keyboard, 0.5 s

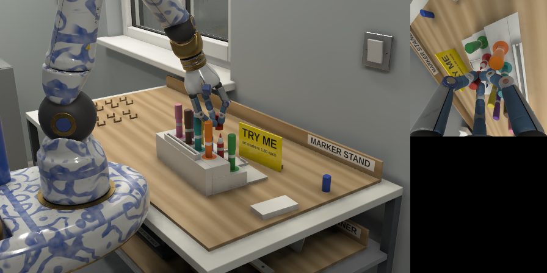R 21 444 1241, 33 94 7, -89 28 36, 11, tips 0 -10 148, 8 5 147, -16 14 148. Base. Camera 612, -1 37 93, 100 2 0

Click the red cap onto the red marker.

> d3 f11 s2 k5 x11
